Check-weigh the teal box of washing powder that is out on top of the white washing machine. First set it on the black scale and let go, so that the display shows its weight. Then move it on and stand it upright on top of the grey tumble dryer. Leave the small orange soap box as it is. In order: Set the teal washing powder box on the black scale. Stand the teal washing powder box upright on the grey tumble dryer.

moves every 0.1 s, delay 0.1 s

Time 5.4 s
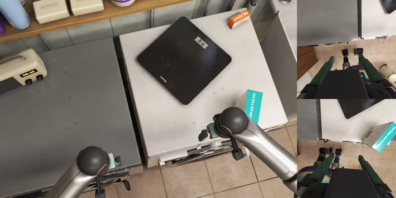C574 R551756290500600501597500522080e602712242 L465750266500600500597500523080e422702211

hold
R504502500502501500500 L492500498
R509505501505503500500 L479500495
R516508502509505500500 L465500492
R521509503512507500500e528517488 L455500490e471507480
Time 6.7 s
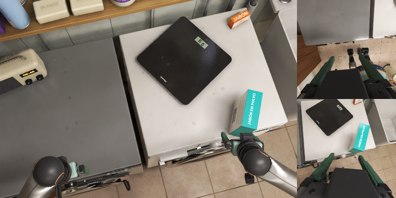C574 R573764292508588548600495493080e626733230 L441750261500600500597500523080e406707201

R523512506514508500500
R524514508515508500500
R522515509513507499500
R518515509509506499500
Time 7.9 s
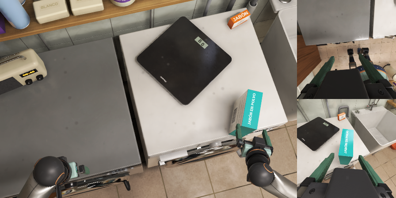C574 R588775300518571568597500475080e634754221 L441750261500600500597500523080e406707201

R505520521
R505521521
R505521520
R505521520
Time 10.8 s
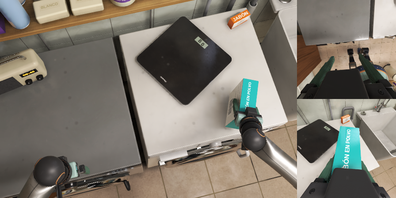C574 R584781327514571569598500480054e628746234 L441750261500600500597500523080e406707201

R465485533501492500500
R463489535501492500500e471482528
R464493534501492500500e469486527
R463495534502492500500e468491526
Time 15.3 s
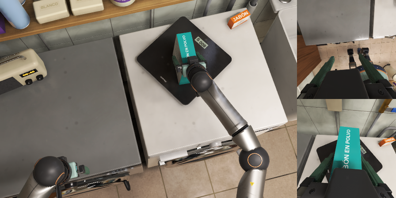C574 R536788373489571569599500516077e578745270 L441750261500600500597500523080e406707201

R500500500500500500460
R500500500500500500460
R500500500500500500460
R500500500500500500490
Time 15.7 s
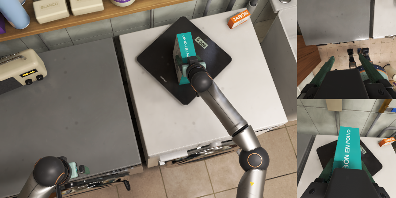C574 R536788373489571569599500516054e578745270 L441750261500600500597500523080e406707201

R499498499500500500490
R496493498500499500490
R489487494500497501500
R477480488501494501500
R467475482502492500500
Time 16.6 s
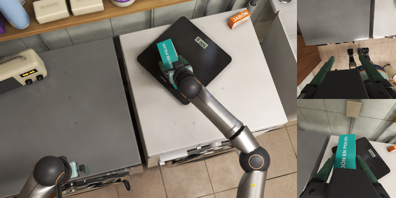C574 R517779364478571567595500531066e576740269 L441750261500600500597500523080e406707201

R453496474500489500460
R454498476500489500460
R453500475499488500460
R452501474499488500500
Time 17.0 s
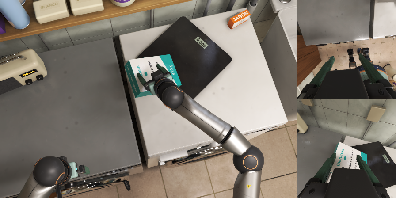C574 R497776353468571563589499546067e570738269 L441750261500600500597500523080e406707201

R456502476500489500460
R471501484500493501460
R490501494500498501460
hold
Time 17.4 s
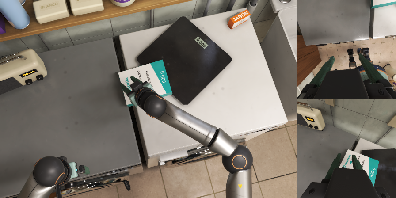C574 R479777343459571557581500559031e563738270 L441750261500600500597500523080e406707201

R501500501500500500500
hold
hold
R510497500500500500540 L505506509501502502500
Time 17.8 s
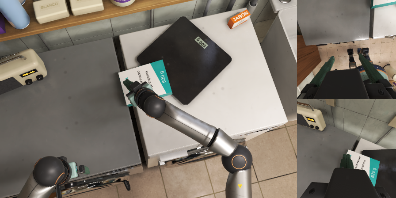C574 R479777343459571557581500559000e563738270 L441750261500600500597500523080e406707201

R522493500500501500540 L511513518503505504500
R537489500500503500540 L518520527505509508500
R545488499500505500540 L520523531506512511500
R551488498500507500540 L520524532507513512500
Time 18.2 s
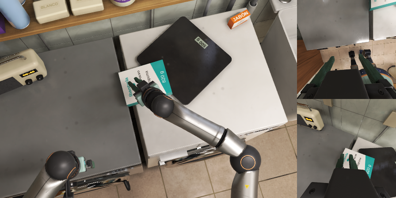C574 R488774343460571558582500557020e571737269 L445755267494600504599505516080e410707206

R551490497499508500540 L518522530508513511500e522498518
R551490495499509500540 L516522528508513511500
R551491494500509500533 L515520526508513512500
R552493494500508499500 L515521526508513512500
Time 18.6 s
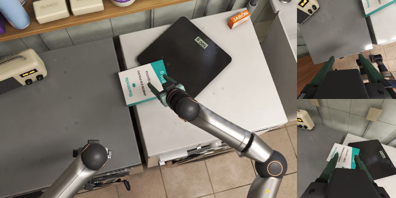C574 R510769342466571562588500547056e588734264 L453765280479596517598522498080e420706215

R549496494499507499500 L515519525508513511500
R541497495500505500500 L514519524508513511500
R533498497500503500500 L514519525508514512500
R519499499 L514519524508514512500e523504512
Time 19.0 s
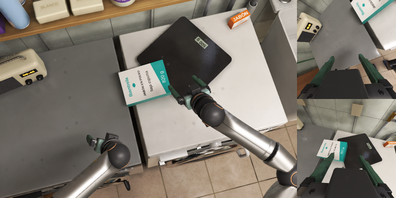C574 R530767339473570566593500538080e603735257 L459774291467589533590540483080e429708222

Re503497497 L514518524508513512500e524504511
L514517523508513511500e523506511
R500500500 L514517522507513511500
L514518522508513512500
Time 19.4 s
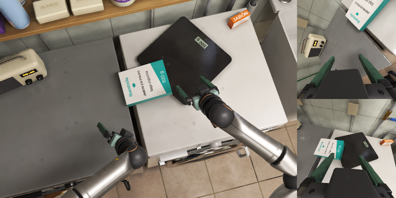C574 R535767339474571566593500537080e606735255 L466782302461577550577557471080e439710227

R500500500 L514518522508513512500
L513518521508514512500e513517514
L513518522507514512500e505525518
L513518521507513511500e502529518
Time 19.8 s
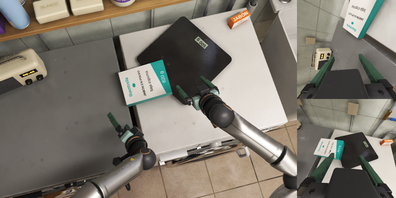C574 R535767339474571566593500537080e606735255 L472790311459564566558574465080e447716233

L513517521508513511500e501530517
L513518520508513511500e500533516
L513519520508513512500e500536515
L512520520508513512500e500537513
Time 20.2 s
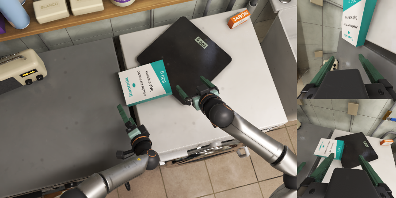C574 R535767339474571566593500537080e606735255 L478798320464550579537585464080e448729240

L511519519508513512500e498535510
L508517516506511510500e496531507
L506515513505509508500e496527505
L504512510504507505500e497520503
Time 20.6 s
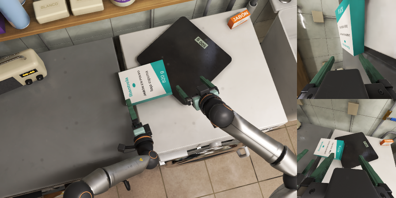C574 R535767339474571566593500537080e606735255 L482806328472535589515593468080e447745245

L502511507503505504500e498516502
L500506504502503502500
hold
hold
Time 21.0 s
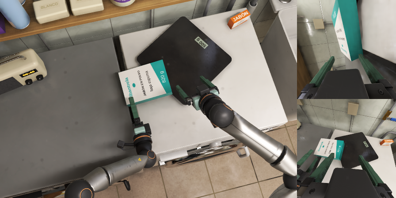C574 R535767339474571566593500537080e606735255 L484810331478529593507596471080e447751246

hold
L499505500499500500500
L499510501498500500500e497512501
L499514502e496518501
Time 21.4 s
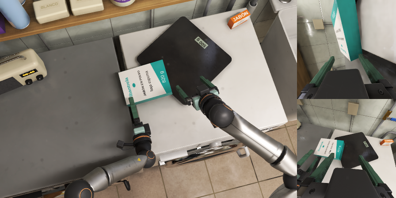C574 R535767339474571566593500537080e606735255 L483812331478530593507595471080e446752246

L499515502e496521501
L499515503e497522500
L499514504e500518500
L498512506
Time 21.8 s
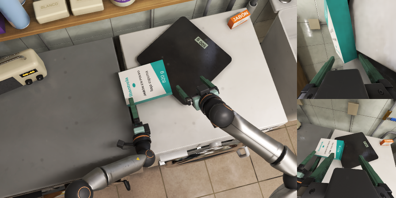C574 R535767339474571566593500537080e606735255 L483818332478531592507595470080e444760246

L498509508
L497505511
L497504512
L497502513
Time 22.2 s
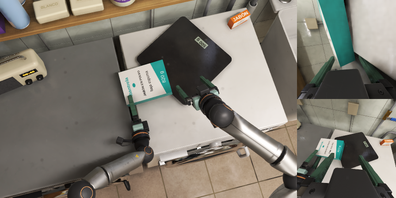C574 R535767339474571566593500537080e606735255 L482822336478531593507595470080e446764246

L497501513
L498500512
L498500510
L498500508e500508499
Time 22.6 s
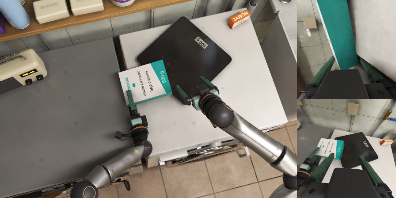C574 R535767339474571566593500537080e606735255 L481822341478531593507595470080e447767246

L498500506e499507499
Le498504499
hold
hold
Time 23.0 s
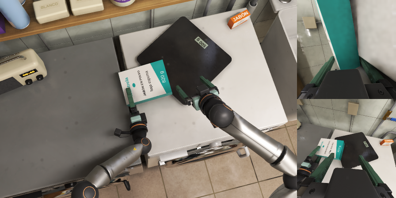C574 R535767339474571566593500537080e606735255 L480822343478531593507595470080e448769245

hold
L500497500501500500500
L500493500503500501500
L500489499506500502500
L500486499507500502500
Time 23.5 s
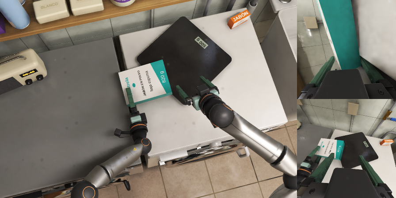C574 R535767339474571566593500537080e606735255 L480821343478529593507596472080e447769245

L500483499507500501500
L500483499508499501500
L500486499507499502500
L500489499505500502500
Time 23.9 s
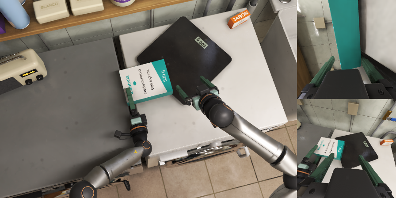C574 R535767339474571566593500537080e606735255 L480815343477518596505598482080e446768246

L500491499
L500494500
hold
hold
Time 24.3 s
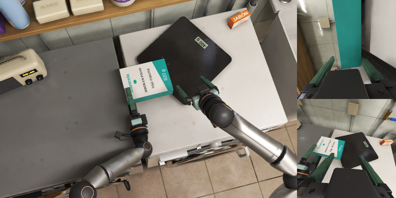C574 R535767339474571566593500537080e606735255 L480811342477514596503599486080e446767246

L500499500500500500460
L500499500500500500460
L500499500500500499460
L500499500500500499460
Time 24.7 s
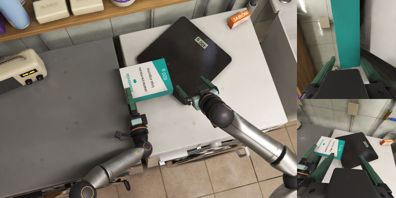C574 R535767339474571566593500537080e606735255 L480811342477514596503599486070e446767246

L500499500500500500460
L500499500500500500490
L500499500500500500490
L500499500500500500490
hold
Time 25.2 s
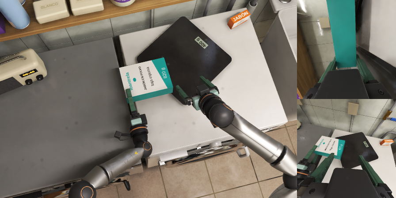C574 R535767339474571566593500537080e606735255 L480811343477514596503599486054e446767246

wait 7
L500492499500500502500
L498485498500500504500
L494477496499500506500e492480501
L491472495500501509500e489474501
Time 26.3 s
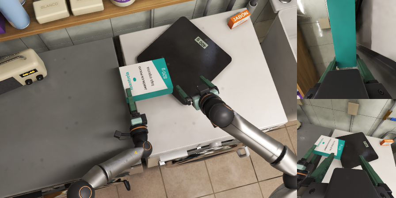C574 R535767339474571566593500537080e606735255 L480808342477516596498599484054e445765246

L488467493501501512500
L486466492501501514500
L484467491500501515500
L484470491501501515500
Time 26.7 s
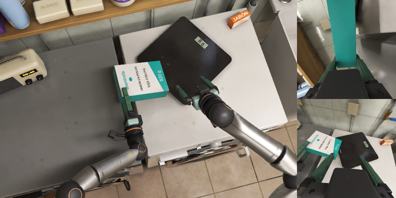C574 R535767339474571566593500537080e606735255 L475796339476514596477595480054e439753245

L484474491501500515500
L484476492500500515500
L484477491500501515500e485486493
L483478490500501516500e484487492
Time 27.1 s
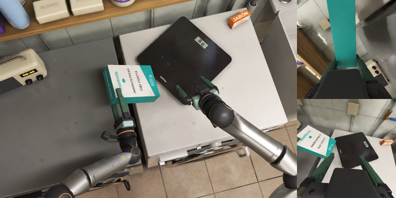C574 R535767339474571566593500537080e606735255 L468786335475512596453585477054e434742243

L483481490500501516500e484489492
L484482491500501516500e483492492
L484485491500501516500e481497492
L484487491500501516500e482499492
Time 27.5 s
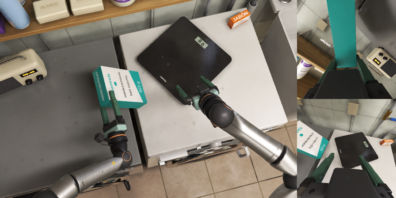C574 R535767339474571566593500537080e606735255 L460780331474509596432569475054e427737239

L484489491500501516500e482500492
L484490490500502516500e482500491
L485492490500502516500e482501491
L485494491499501516500e483504492
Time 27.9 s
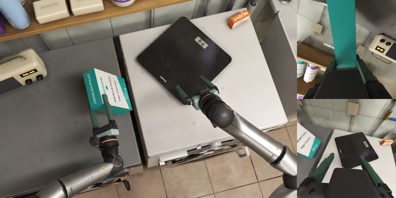C574 R535767339474571566593500537080e606735255 L453776327475506597416549476054e419735235

L485496491499501516500e484504492
L484498490499501517500e484505491
L485500491499501517500e485507492
L485502491500501517500e485509492
